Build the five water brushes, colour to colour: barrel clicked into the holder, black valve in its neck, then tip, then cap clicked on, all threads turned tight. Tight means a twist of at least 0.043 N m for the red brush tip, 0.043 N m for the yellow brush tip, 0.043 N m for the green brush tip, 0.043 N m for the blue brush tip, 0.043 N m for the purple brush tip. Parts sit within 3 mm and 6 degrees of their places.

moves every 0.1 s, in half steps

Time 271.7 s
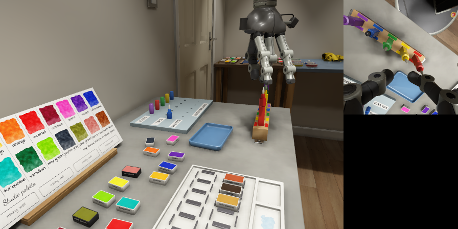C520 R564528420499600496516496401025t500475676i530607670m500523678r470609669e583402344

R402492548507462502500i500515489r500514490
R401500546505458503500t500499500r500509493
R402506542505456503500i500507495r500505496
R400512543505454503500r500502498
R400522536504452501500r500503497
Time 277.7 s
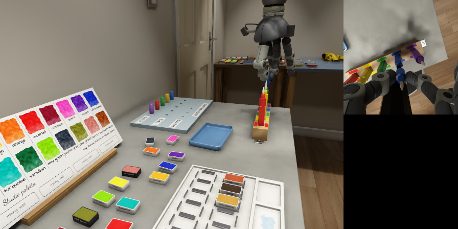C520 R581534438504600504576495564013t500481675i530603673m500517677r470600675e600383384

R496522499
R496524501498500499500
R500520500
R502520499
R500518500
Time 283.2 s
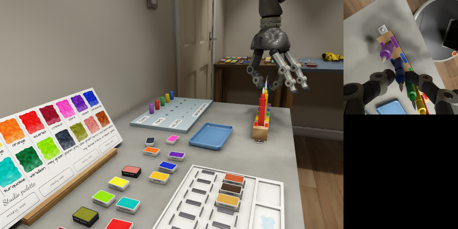C520 R581541438503600496565495424020t500477676i530608670m500520678r470606671e578399375

R500500500500390500500i500505497r500506496
R500500500500390500500i500511492r500512492
R500498500500390500500i500512491r500514490
R500498500500390500500i500510492r500512491
R500500500500392500500i500509492r500508494
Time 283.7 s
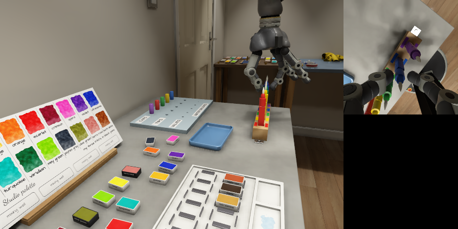C520 R580541438505600501598495521023t500475676i530618663m500522678r470620661e588390384

R500500500500400500500t500504500i500507494m500495500r500505495
R500500500500440500500t500505500
Rt500505500m500495500r500502498
R500500500t500499500m500495500
Rt500499500m500498500
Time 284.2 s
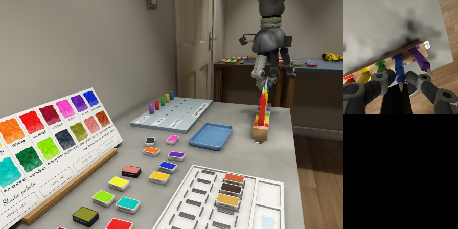C520 R580541438504600503577495564015t500479676i530624657m500517679r470621660e593388388

Rt500503499m500495498r500503497
Rt500508497i500497503m500492496r500499500
R500500500500502500500t500510497i500492507m500489495r500495504
R500500500500512500500i500491508r500493506
R500498500500528500500i500491507r500494504
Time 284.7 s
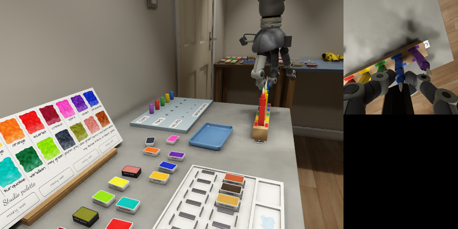C520 R580542439505600503579495561013t500480676i530618663m500516678r470614666e592388388

R500500500500558500500i500491506r500495503
R500502500500588500500i500493505r500496503
R500500500500602500500i500492505r500493505
R500500500500604500500i500492505m500489496r500493504
R500502500500604500500r500499501
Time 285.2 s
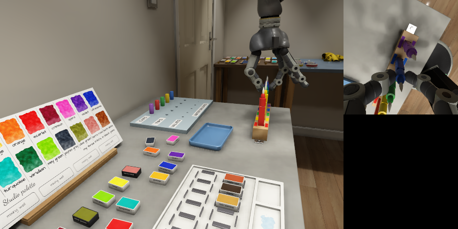C520 R580542438505600498599495485013t500480676i530606671m500516678r470605672e584393381

R500502500500604500500i500495503r500502499
R500500500500604500500i500496502r500499500
R500500500500604500500r500500499
R500502500500604500500
R500500500500596500500t500505498i500499500m500491497r500505497
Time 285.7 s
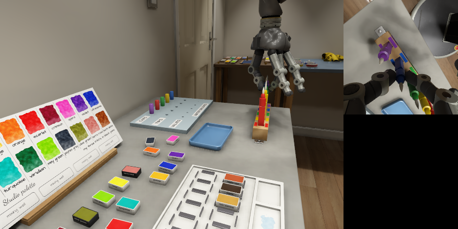C520 R580542438501600495539495408012t500480676i530600674m500516678r470601674e575402373

R500500500500560500500t500502499i500501500m500497499r500504498
R500502500500514500500t500499500m500501500r500502499
R502500499500454500500t500498500m500502500
R502500499500406500500t500497500m500503500
R500498500500390500500t500497500m500503500
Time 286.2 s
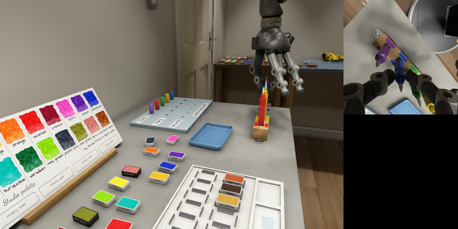C520 R580542438502600495548495412017t500478676i530601674m500518678r470604673e576401374

R500498500500390500500t500497500i500503498m500503500r500503498
R500498500500390500500t500499500i500506496r500506496
R500500500500390500500i500514490m500502500r500513491
R500500500500390500500i500517488r500510493
R500498500500390500500i500514490r500514489
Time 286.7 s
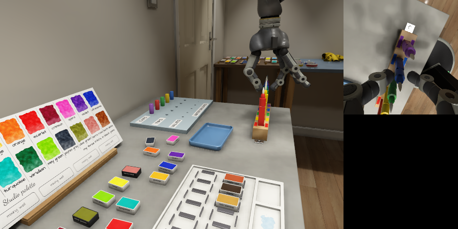C520 R580542438505600499600495500023t500476676i530613666m500522678r470613667e586392382

R500498500500390500500i500510492r500510492
R500500500500398500500t500504500i500507494m500496500r500510492
R501500502500440500500t500505500m500495500
Rt500505500m500495500
R499500498500502500500t500499500m500495500
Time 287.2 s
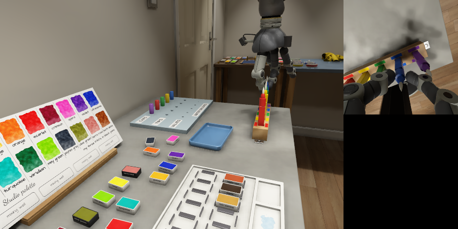C520 R580542439504600503576495564016t500479676i530625657m500518678r470623659e593388388

R500500500500508500500t500499500m500495500
R502500499500514500500t500503499i500499501m500496498
R500500500500526500500t500507498i500496504m500493497r500499501
R500502500500558500500t500510496i500493506m500490495r500494505
R500502500500588500500t500509497i500492506r500491507
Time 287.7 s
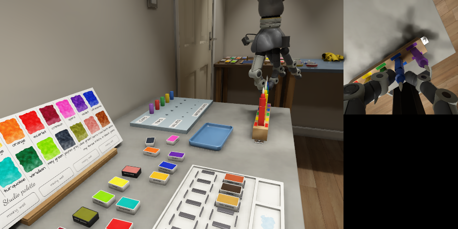C520 R580542439505600502590495543013t500480676i530622660m500516678r470621660e590389386

R500500500500602500500i500490508m500489496r500491507
R500500500500604500500i500493505r500492506
R502502499500604500500i500496503r500492505
R502502499500604500500r500492505
R500500500500604500500i500497502r500494504
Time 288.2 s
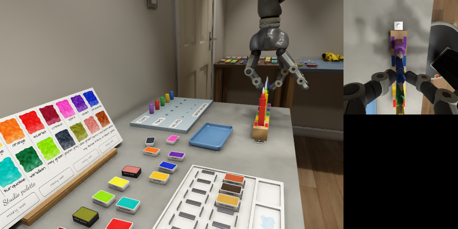C520 R581542438504600497585495447012t500480675i530610669m500516678r470607670e580396378

R500500500500602500500i500498501r500493504
R500502500500602500500
R500502500500596500500t500506498m500491497r500498501
R500500500500560500500t500502499m500497499r500503499
R500500500500514500500t500499500m500501500r500504498
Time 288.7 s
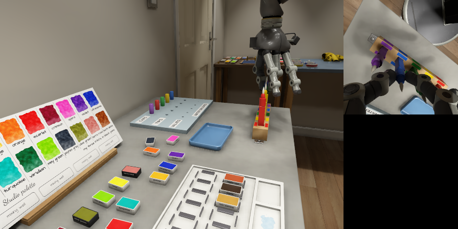C520 R580542438500600495515495401013t500480675i530608670m500517678r470603673e573404371

R502500499500456500500t500498500m500502500
R502500499500408500500t500496500m500503500r500501499
R500500500500390500500m500503500r500501499
R500498500500388500500r500501499
R500498500500390500500i500504497m500502500
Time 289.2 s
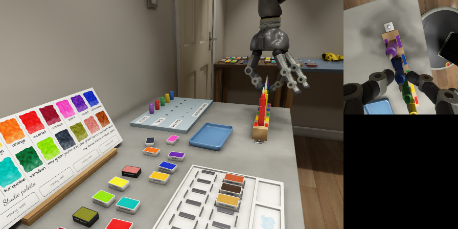C520 R581542438504600496580495440021t500476676i530608670m500520678r470599675e579397377

R500498500500390500500i500510493r500515490
R500498500500390500500i500513490m500501500r500525482
R500500500500390500500i500511491m500501500
R500500500500392500500i500508493r500515488
R500500500500400500500t500504500m500495500r500511491
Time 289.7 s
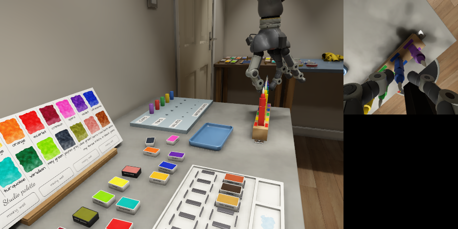C520 R580542438505600501591495541023t500476676i530621660m500522678r470616664e590389386

R500498500500438500500i500503497
R500498500500482500500t500504500m500495500
R500500500500502500500t500499500m500495500
R500500500500508500500m500495500
R500500500500514500500t500502499m500497498
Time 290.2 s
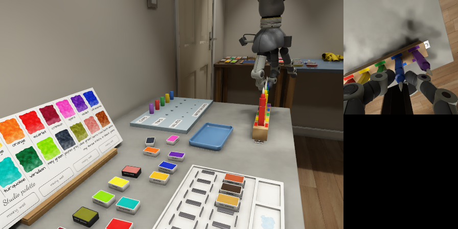C520 R580542439505600503578495563016t500478676i530624657m500516679r470624657e592388388

R500502500500526500500t500506499i500497503m500493497r500498502
R500502500500558500500t500509497i500494505m500489495r500493506
R500502500500588500500i500493506r500490508
R500502500500602500500i500492506m500489496r500491507
R500502500500604500500i500492506r500492506
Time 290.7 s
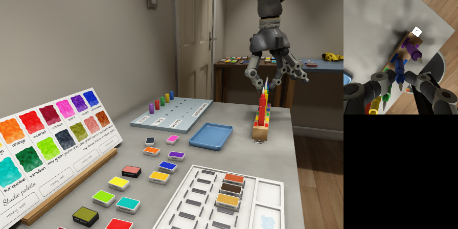C520 R580542438505600500600495504013t500480675i530618662m500516678r470616665e586392383

R500502500500604500500t500507498i500492506r500492505
R500500500500604500500i500492505r500492505
R500500500500604500500i500492505r500492505
R500502500500604500500i500492505r500492505
R500502500500602500500i500492505r500492504
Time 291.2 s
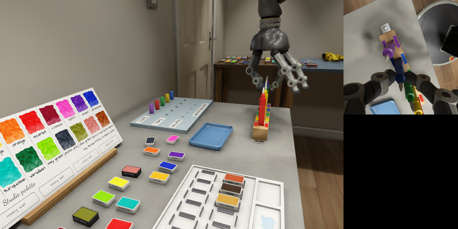C520 R580542438502600495557495418012t500480675i530606670m500516678r470604672e576400375

R500502500500594500500i500492504r500495502
R500500500500560500500i500492504r500497501
Ri500494503r500496502
hold
hold
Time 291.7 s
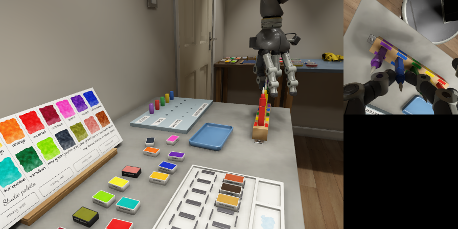C520 R580542438500600495514495401012t500480675i530596676m500516678r470596676e572405371

R502502499500500500500t500503499m500494498r500499500
R502502499500494500500t500501500i500501499m500499500r500502499
R502500499500454500500t500498500m500502500
R500500500500408500500t500497500m500503500
R500500500500390500500t500496500m500503500
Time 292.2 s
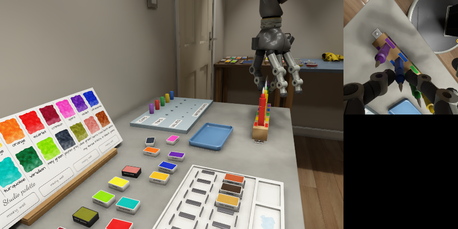C520 R580542438502600495548495412016t500478676i530596675m500518678r470597675e575401374

R500498500500390500500
R500498500500390500500t500499500i500506498m500503500r500506497
R501498502500390500500i500517491m500503500r500516491
R500500500500390500500i500520488r500516490
R500500500500390500500i500516489r500516489
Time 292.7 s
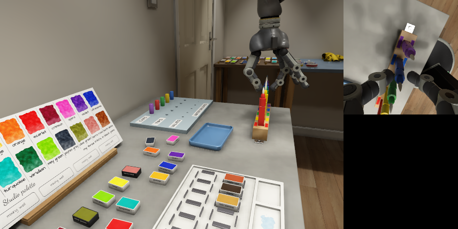C520 R580542438505600499600495500023t500475676i530610668m500522678r470610669e585392382

R500500500500392500500i500513490r500513490
R500498500500400500500t500504500i500510492m500496500r500511491
R500498500500440500500t500505500m500495500
Rm500495500
Rt500499500m500495500
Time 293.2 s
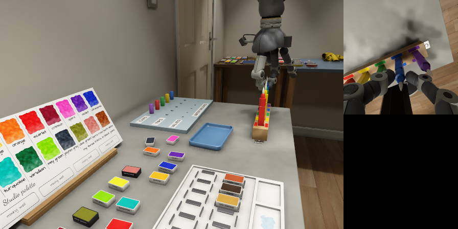C520 R580542438505600503577495564016t500479676i530625657m500518678r470624657e592388388

R500500500500506500500m500498500
R502500501500514500500t500503499i500499501m500495498r500499501
R500502500500526500500t500507498i500496503m500491496r500495504
R500502500500558500500t500509498i500492507m500490496r500493506
R500502500500590500500m500489496r500492506
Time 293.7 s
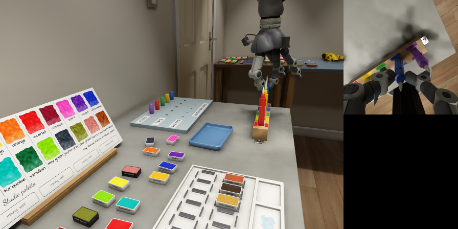C520 R580542439505600502590495543013t500479676i530621660m500516678r470621660e590389386

R500502500500602500500t500508498i500492506r500492506
R500502500500604500500i500492506r500492506
R502502499500604500500i500492506r500492505
R502502499500602500500i500492505r500492505
R499502498500604500500t500507497i500493505r500492505
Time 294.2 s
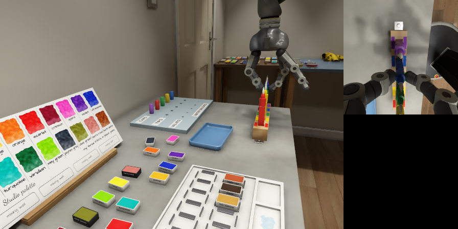C520 R580542438504600497585495447013t500480676i530610669m500516678r470609668e580397378

R499502498500604500500i500496502r500492505
R500502500500604500500i500496502r500492504
R500502500500596500500t500505498i500499500m500492497
R500502500500560500500t500502500i500505497m500497499r500501499
R500500500500514500500t500499500i500506497m500501500r500506497
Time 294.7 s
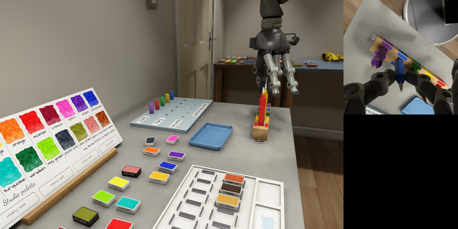C520 R580542438500600495515495401013t500480676i530601675m500517678r470599674e572405371

R502500499500454500500t500498500i500506497m500502500
R502500499500406500500t500496500i500503498m500503500
R500500500500390500500m500503500
R500498500500388500500t500497500
R500498500500390500500t500499500i500506496m500502500r500508495
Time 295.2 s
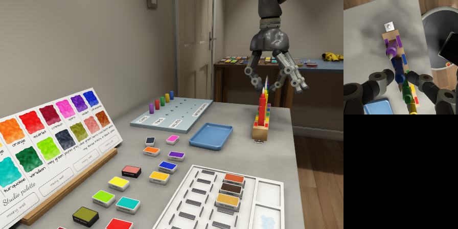C520 R580542438504600496580495440021t500476676i530605672m500520678r470605671e579397377

R501500502500390500500i500513490m500502500r500513492
R500500500500390500500i500511492r500513491
R500500500500392500500r500512491
R502498499500392500500i500513489
R502498499500398500500t500504500m500496500r500506495
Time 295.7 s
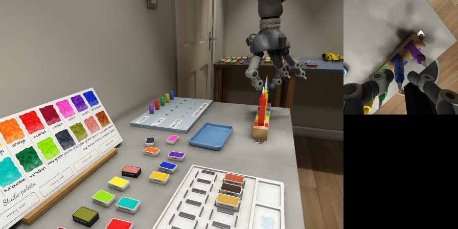C520 R580542438505600501591495541023t500475676i530615665m500522678r470622659e589389386

R500500500500438500500t500505500m500495500
Rt500505500m500495500
R500500500500502500500t500499500m500495500
R501500502500508500500t500498500m500495500
R500500500500514500500t500503499i500503497m500496498r500499501
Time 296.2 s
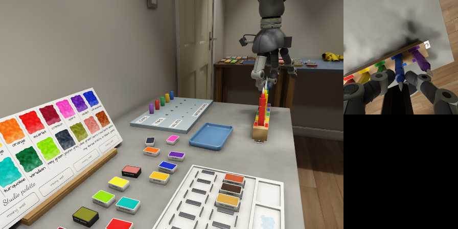C520 R580542439504600503578495563016t500477676i530621661m500517679r470624657e592388388

R500500500500526500500t500508498i500501499m500493497r500495505
R500500500500558500500t500511496i500496503m500490495r500493506
R500502500500588500500t500509497i500493505r500493506
R500502500500602500500t500509497i500493505m500489496r500492506
R500500500500604500500i500496503r500492506
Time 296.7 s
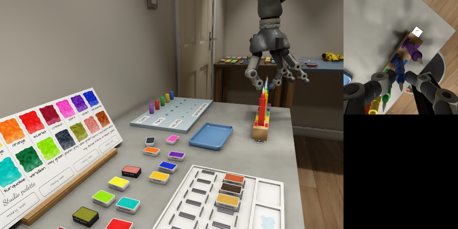C520 R580542438505600499600495505013t500480675i530610669m500516678r470617664e586392383

R500502500500604500500i500499500r500492506e460532464
R502502499500604500500i500501499r500492505
R499500498500604500500t500507498i500501499r500493505
R500502500500604500500
R500502500500602500500r500496502
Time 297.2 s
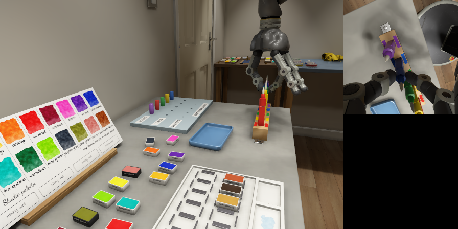C520 R580542438502600495557495418013t500480676i530604673m500517678r470607671e576401374

R500500500500596500500t500506498i500503498m500491497r500499500
R502500499500560500500t500502499i500501499m500497499r500502499
R502502499500514500500t500499500i500501500m500501500
R500500500500454500500t500498500m500502500
R500500500500408500500t500497500m500503500
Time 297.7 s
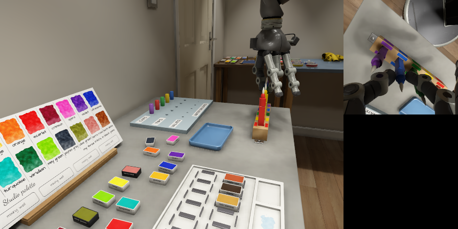C520 R580542438501600495528495404016t500479676i530602674m500518678r470607671e573404371

R502500501500390500500t500497500m500503500
R501498502500388500500t500497500i500502499m500503500r500502499
R500498500500390500500t500499500i500506496r500505497
R500498500500390500500t500499500i500513491r500507495
R500498500500390500500i500508494
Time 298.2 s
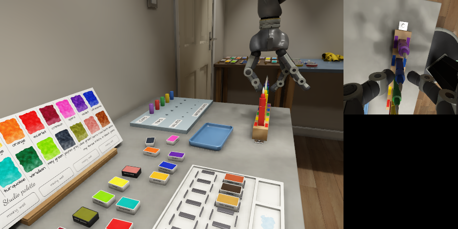C520 R580542438505600498598495479022t500476676i530608670m500522678r470611668e583394380

R500500500500390500500i500514489r500511491
R500500500500390500500i500510492r500511491
R500500500500400500500t500504500i500510492m500495500r500510492
R500500500500440500500t500505500
Rt500505500m500495500
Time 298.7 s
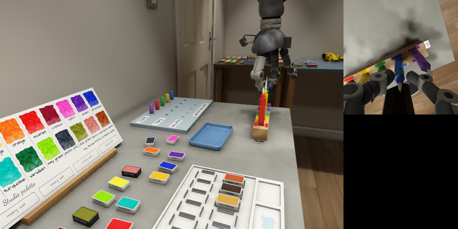C520 R580542439504600503577495564018t500478676i530623658m500519678r470624658e592388388

Rt500499500m500494500
Rt500501499m500498499
Rt500504498i500500499m500494497r500500499
Rt500508498i500497503m500491496r500497503
R500500500500502500500t500511496i500493506m500486494r500493505
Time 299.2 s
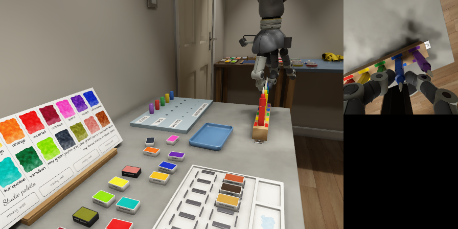C520 R580542439504600503577495564014t500479676i530621661m500516678r470620661e592388388

R500498500500512500500t500514495i500493506m500480492r500493506
R502498499500528500500t500514495i500492506m500479491r500492506
R502500499500560500500i500493505r500492505
R500500500500590500500i500494504r500492505
R500500500500602500500i500494504r500493505
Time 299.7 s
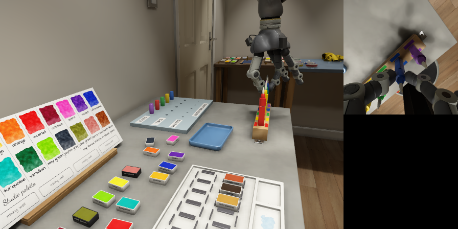C520 R581542438505600500597495524012t500481675i530611668m500516678r470608669e587391384

R500502500500604500500i500494504r500492505
R500502500500602500500
R500500500500602500500i500497502r500499500
R500500500500604500500r500499500
R500502500500604500500m500479491r500498501
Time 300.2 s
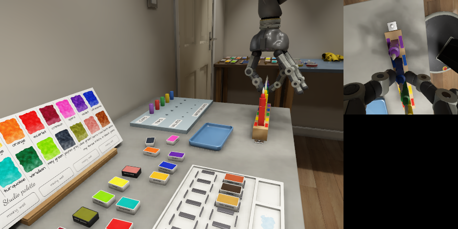C520 R580542438503600496572495431012t500481675i530605672m500516678r470602673e578399376

R499502498500604500500
R500500500499596498500t500510496m500484493
R500500500499560498500t500504499m500494498r500501500
R500500500500514500500t500499500m500501500r500502499
R502500499500454500500t500498500m500502500
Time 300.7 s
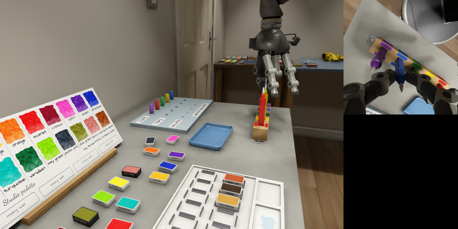C520 R580542438500600495515495401014t500480676i530604672m500517678r470601674e571406370

R502500499500406500500t500497500m500503500
R500500500500388500500t500497500
R500498500500386500500t500497500m500502500
R500498500500388500500
R500498500500388500500t500499500i500505497m500502500r500506496
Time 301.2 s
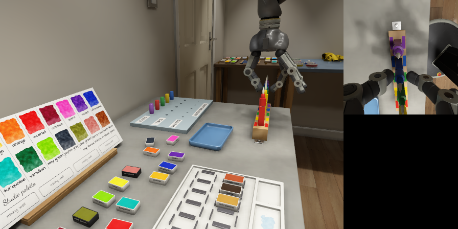C520 R580542438505600497591495460021t500476676i530604672m500520678r470602674e581396378

R501500502500388500500i500511493r500513492
R500500500500398500500t500504500i500519485m500496500r500522484
R500500500500438500500t500505500
Rt500505500m500495500
R500500500500502500500t500499500m500495500
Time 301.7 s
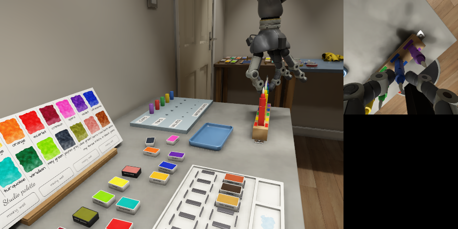C520 R580542439505600501595495530015t500479676i530619662m500517678r470621660e588391384

R500500500500508500500t500501500m500499500
R500500500500514500500t500506498i500504497m500491497r500502498
R500500500500526500500t500513496i500499500m500484493r500498502
R500500500500558500500t500513495i500495504m500482492r500494505
R502500499500588500500t500511496i500492506m500484493r500492507
